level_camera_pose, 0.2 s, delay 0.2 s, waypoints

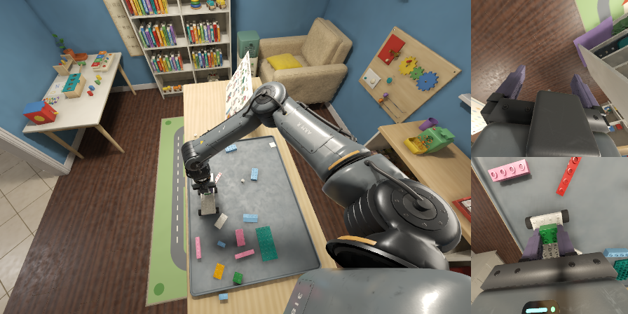R -131 763 302, 0 100 0, 99 0 12, 30. L -389 734 -542, 0 100 0, 58 0 82, 94. Base. Head -55 58. Camera 831, 0 85 53, 100 0 0
R467691325500600500599500512030 L403683114500600500558500582094 B500500500 E500500

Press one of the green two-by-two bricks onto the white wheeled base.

R467692325500600500599500513001 E502500
